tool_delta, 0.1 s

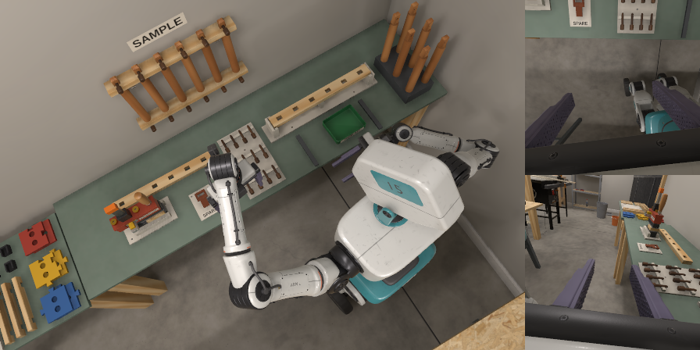R 122 1436 487, -85 26 -46, -48 0 88, 58. L -199 1146 324, 0 100 0, 78 0 62, 128. Base. Camera 1631, -11 94 32, 99 12 0

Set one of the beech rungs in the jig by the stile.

R500500501500500500500 L501500500500500500500 B465501454
